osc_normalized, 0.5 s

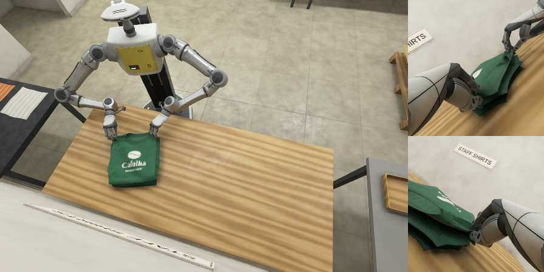R 580 -190 69, 67 3 -75, 74 4 67, 0, tips 17 43 133, 25 59 136, 7 60 135, -11 60 131. L 574 67 60, 41 -33 -85, -66 53 -53, 1, tips 17 -42 133, 25 -58 136, 6 -60 134, -11 -62 132. Base. Camera 1222 417 1220, -46 -2 -89, 7 100 -6

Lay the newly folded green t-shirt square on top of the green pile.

[-0.029, -0.003, 0.012, 0.017, -0.009, -0.001, 0.33, -0.006, -0.051, 0.003, -0.005, 0.042, -0.006, -0.001, 0.034, 0.000, 0.000, 0.031, 0.000, -0.018, 0.020, 0.012, 0.000, 0.000, 0.000, 0.33, -0.004, 0.049, 0.006, -0.003, -0.041, -0.008, 0.002, -0.057, 0.007, 0.000, -0.041, -0.008, 0.000, 0.000, 0.000]
